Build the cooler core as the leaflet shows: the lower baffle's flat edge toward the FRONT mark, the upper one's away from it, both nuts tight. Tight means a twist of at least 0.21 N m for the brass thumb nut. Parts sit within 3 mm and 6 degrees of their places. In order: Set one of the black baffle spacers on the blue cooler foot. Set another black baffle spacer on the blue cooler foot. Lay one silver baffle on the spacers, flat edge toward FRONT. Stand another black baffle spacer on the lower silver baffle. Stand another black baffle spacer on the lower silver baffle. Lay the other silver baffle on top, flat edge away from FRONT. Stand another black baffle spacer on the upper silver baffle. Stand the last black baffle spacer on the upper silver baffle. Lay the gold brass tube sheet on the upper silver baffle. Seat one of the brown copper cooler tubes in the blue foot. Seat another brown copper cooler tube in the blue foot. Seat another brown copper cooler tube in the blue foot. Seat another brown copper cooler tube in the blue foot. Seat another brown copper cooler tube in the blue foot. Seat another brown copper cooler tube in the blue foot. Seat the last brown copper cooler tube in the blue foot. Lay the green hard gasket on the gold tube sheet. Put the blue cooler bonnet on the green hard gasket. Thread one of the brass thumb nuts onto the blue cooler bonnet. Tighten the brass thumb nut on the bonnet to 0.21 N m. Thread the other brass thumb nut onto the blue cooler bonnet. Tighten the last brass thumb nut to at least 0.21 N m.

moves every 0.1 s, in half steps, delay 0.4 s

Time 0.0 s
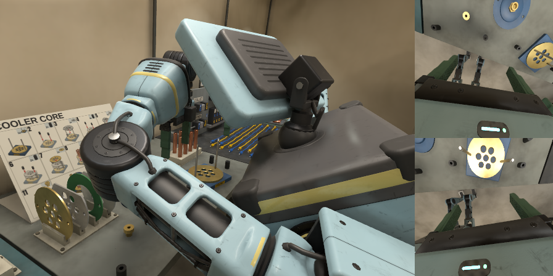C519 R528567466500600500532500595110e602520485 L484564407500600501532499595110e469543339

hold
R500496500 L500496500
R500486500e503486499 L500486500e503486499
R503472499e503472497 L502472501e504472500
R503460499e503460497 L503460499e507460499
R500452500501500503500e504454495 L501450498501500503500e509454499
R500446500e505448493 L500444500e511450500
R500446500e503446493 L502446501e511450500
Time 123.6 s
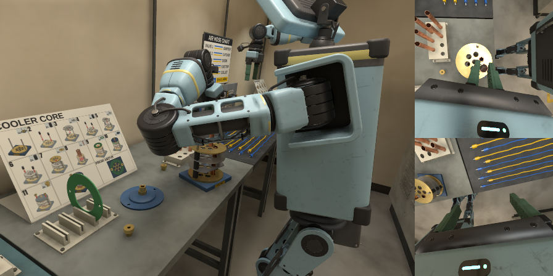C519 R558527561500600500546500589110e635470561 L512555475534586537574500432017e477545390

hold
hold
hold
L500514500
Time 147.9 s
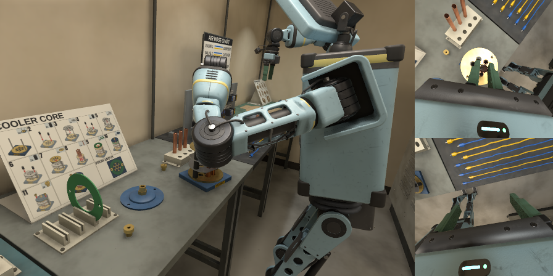C519 R584527584500600500546500589110e661470583 L509557483503586551600499496017e508551390

L500532500
L500550500
L501564498
L503570499
L500570500
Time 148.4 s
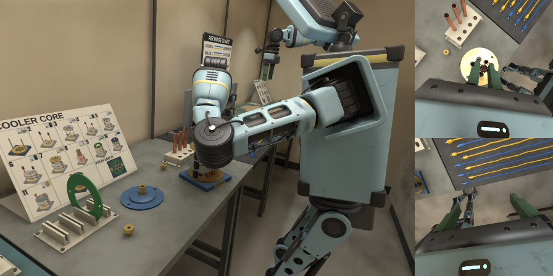C519 R584527584500600500546500589110e661470583 L509559483503586550600499496017e508551389

L500568500
L500560500
L501542498
L501522498
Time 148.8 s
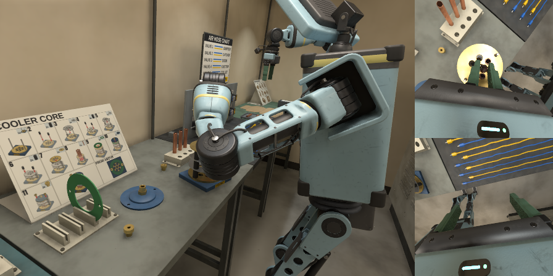C519 R584527584500600500546500589110e661470583 L509572483503586551600500496017e512557385

L500508500
hold
L500500500500500500500
hold
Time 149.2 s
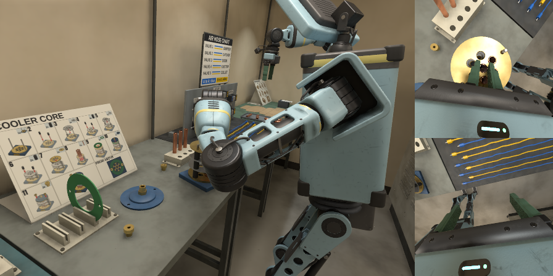C519 R584527584500600500546500589110e661470583 L509584483503586551600499496017e516562383

L500500500500500500515
L500500500500500500512
hold
hold
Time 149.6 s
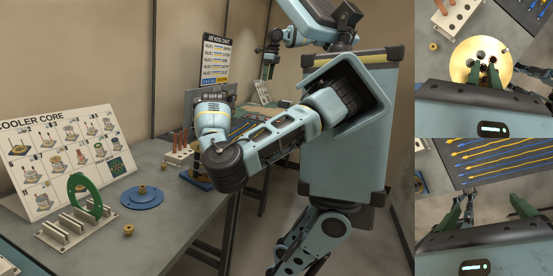C519 R584527584500600500546500589110e661470583 L509586483503586551600500496017e516563382

L504498500
L502486501
L498470506
L482450518
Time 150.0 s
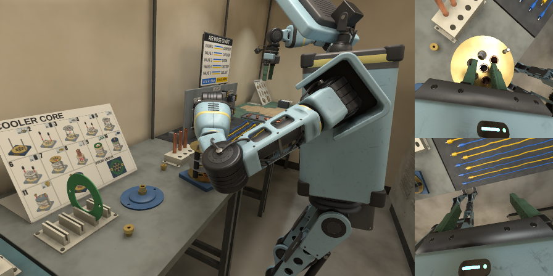C519 R584527584500600500546500589110e661470583 L508586483502586551600500496029e516563382

L467438534
L450440549
L439454559
L434472566
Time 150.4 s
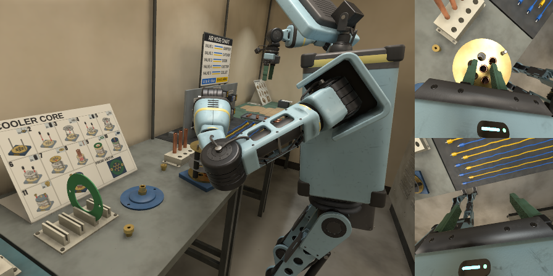C519 R584527584500600500546500589110e661470583 L508581484502586551600500496029e515562383

L431488569
L429502568
L429512568
L434530566
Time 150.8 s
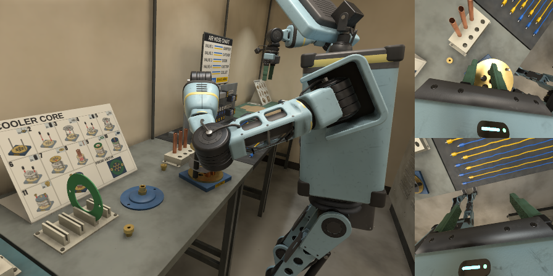C519 R584527584500600500546500589110e661470583 L496570495503586551600499495029e509556397

L438546561
L451562551
L463566543
L478556532
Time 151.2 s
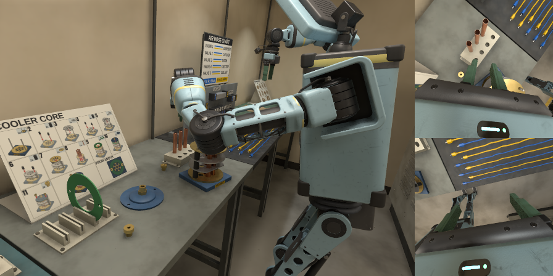C519 R584527584500600500546500589110e661470583 L481571510504586551600499495029e506552413

L490538520
L496520509
hold
L500502500
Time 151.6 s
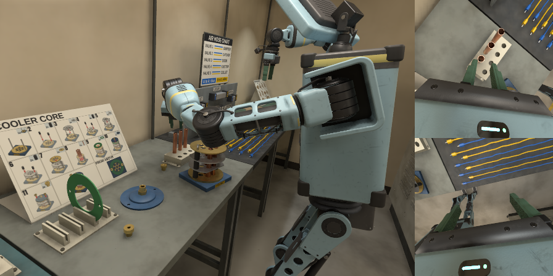C519 R584527584500600500546500589110e661470583 L472583521504586550600498495029e508552427

hold
hold
hold
L500512506
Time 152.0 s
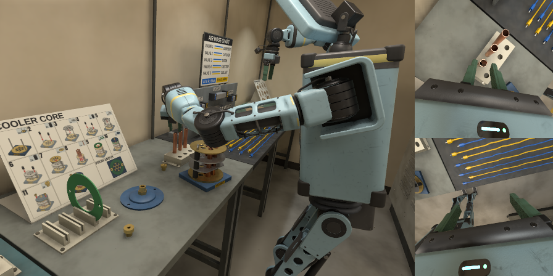C519 R584527584500600500546500589110e661470583 L471587523503586551600499496029e509553430

L498522514499500502500
L499526517
L501520513
L500512506
hold
